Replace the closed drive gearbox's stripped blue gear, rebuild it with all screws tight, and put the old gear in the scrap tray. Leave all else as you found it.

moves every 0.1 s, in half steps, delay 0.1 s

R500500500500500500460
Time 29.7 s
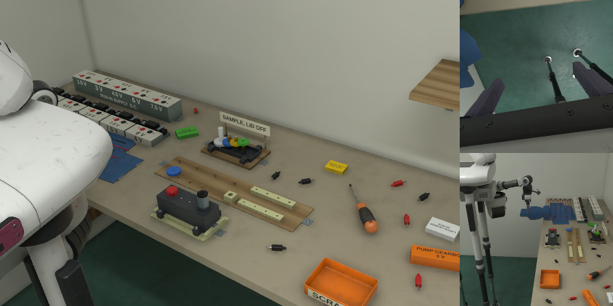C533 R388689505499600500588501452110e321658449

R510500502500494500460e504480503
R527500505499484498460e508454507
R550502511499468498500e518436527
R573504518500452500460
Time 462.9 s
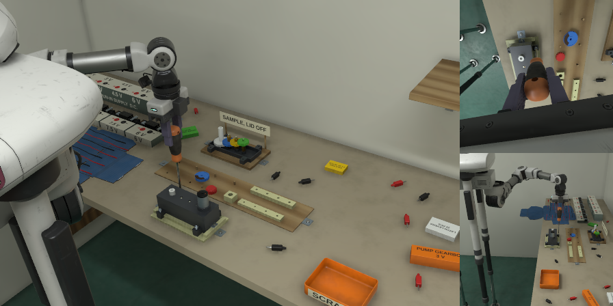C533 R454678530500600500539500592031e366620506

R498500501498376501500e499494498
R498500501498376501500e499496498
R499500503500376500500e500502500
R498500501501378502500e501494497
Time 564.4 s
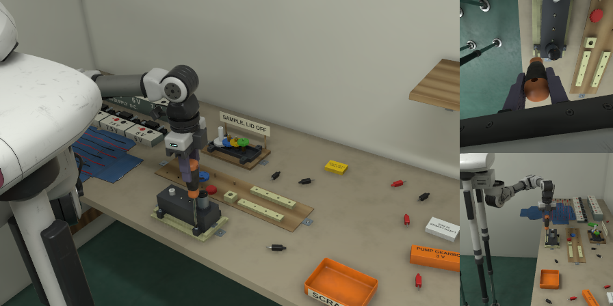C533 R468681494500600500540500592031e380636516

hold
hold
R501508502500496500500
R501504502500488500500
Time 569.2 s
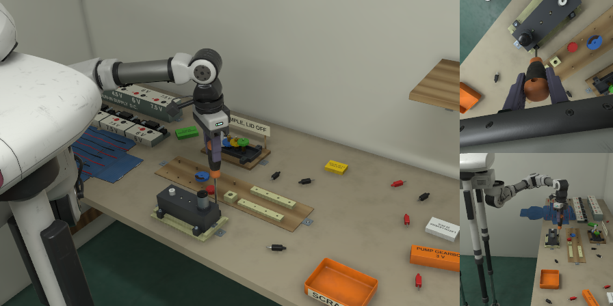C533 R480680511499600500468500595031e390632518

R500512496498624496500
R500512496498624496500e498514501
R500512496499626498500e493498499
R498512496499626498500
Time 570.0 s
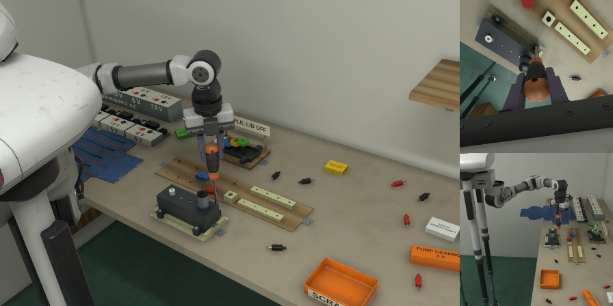C533 R479680509499600500599501510031e390635519

R496512502499626498500e496522502
R495512504499626498500e490502498
R495512504499624498500e492496497
R497508504499608498500
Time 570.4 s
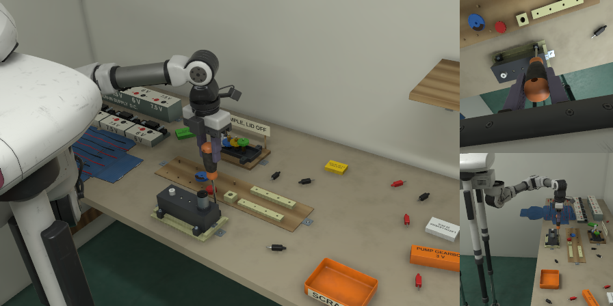C533 R478680510500600500562500421031e389635518

R501496502500526500500
R502486499500436500500
R503486496501388502500
R504494494501378502500
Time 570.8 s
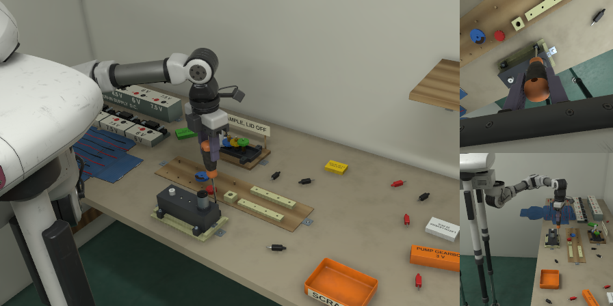C533 R478678510500600500570500429031e389634518

R505502497498376501500
R506504499498376501500
R506504499500376500500
R506506499501388502500
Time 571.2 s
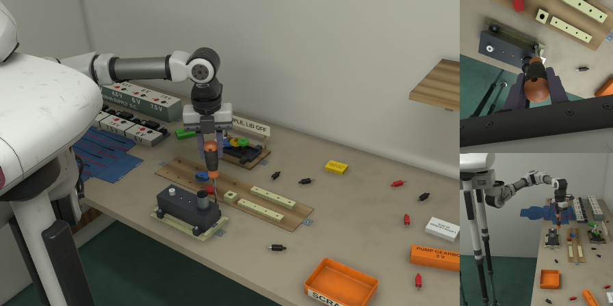C533 R480679509500600500598500522031e389625516

R503508501500436500500
R500510500499494498500
R497510499499548498500
R497510499499586498500
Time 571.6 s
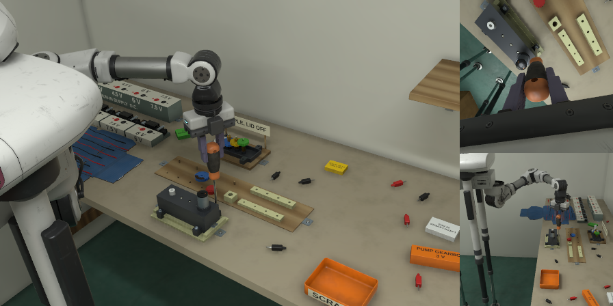C533 R480680510499600500591500542031e389623516

R496512500499608498500
R496512500499620498500
R495512503499624498500
R495510504499626498500
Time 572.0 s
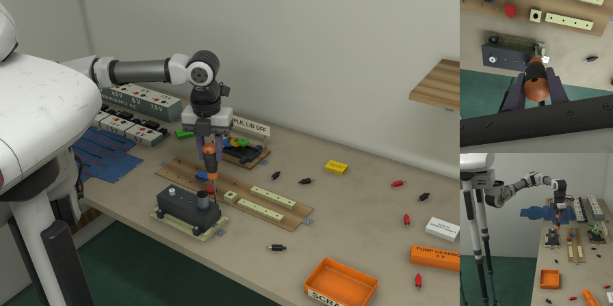C533 R479680509499600501594501466031e389629517

R496510506499626498500
R498508505499618498500
R499508503499576498500
R499508503500530500500
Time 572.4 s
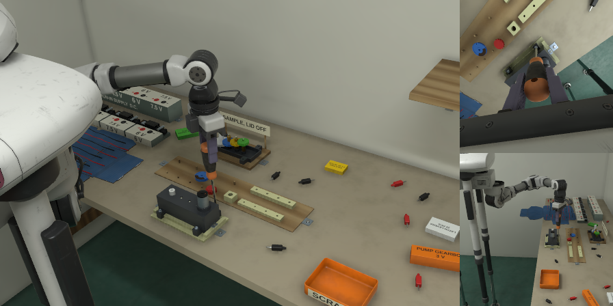C533 R478680510500600500538500407031e388635518

R500508500
R500508500500502500500
R500506500500494500500
R502496499500452500500
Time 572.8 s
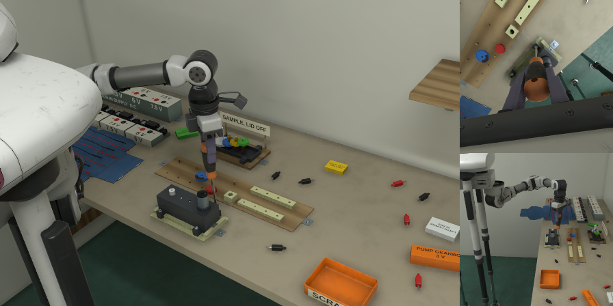C533 R478680510500600500533500406031e388636518

R503484496500406500500
R505486496498382501500
R505496496498378501500
R505502497499376503500
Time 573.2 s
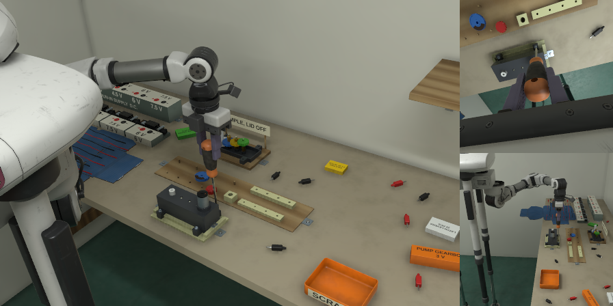C533 R479678510500600500584500446031e388631517

R504500500499376503500
R506500499500378500500
R505500502500378500500
R505500502499376503500
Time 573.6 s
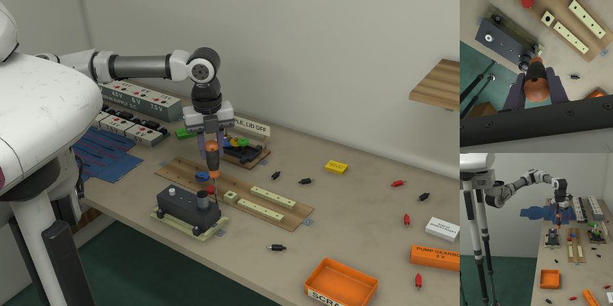C533 R480678509500600500595500532031e389624516

R504500505499376503500
R504498505501376502500e502482495
R503498505500376500500e499494498
R501500506500378500500e500500500
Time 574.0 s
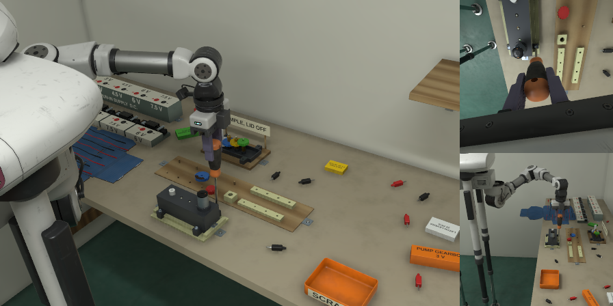C533 R481678510500600499523501597031e390618514

R499500507501378502500e498502501
R498500505501376502500e499496498
R498500505500376500500e497502499
R495500504500376500500e496494495
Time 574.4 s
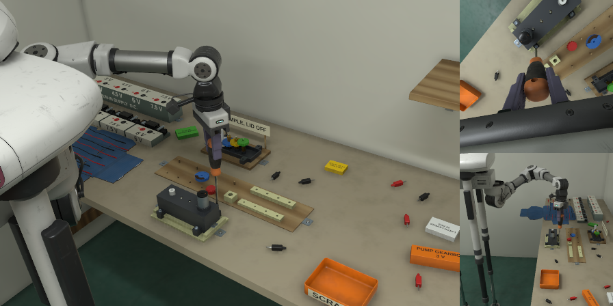C533 R481678512500600500447500585031e389617514

R495500503499376503500e496508502
R495498503499378503500e497498499
R496500500501378502500e496502500
R493500499501376502500e495498498
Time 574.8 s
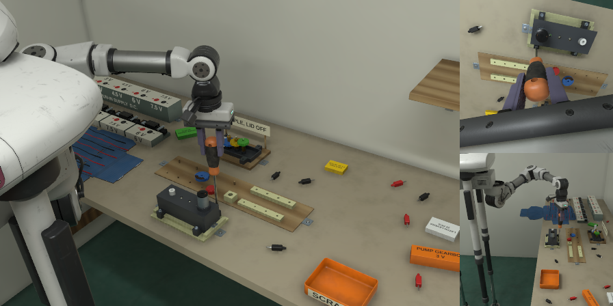C533 R479678512500600500401500512031e388618514

R495502498500376500500e496496497
R495504498498376501500e496502500
R496506497498394501500
R499510498500476500500e502512504
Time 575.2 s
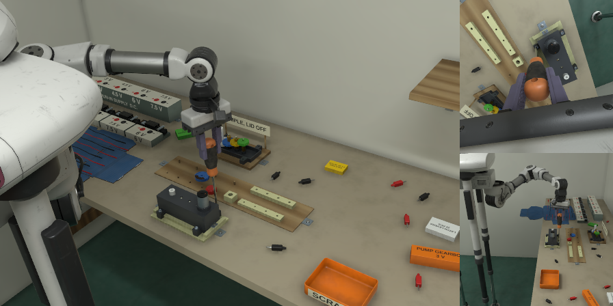C533 R478679512500600500428500431031e387617514

R501514502500566500500
R506512504500614500500
R506510504501624497500
R507510501501624497500e502528508
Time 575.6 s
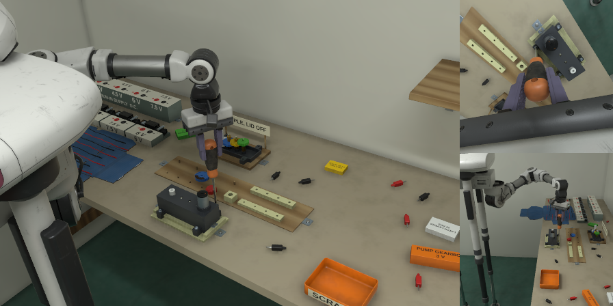C533 R479680512499600500405499469031e388622515

R507510501501624497500e501522506
R507510501501624497500e504526507
R506510499499624498500e503536510
R505510497500626496500
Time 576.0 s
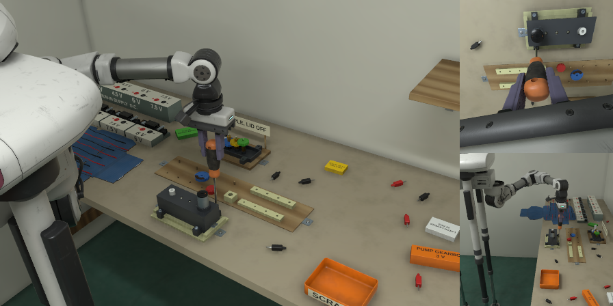C533 R480680512499600500416500554031e389626517

R505510496500626496500
R505510496500624496500
R503510496499624498500
R502510495499626498500
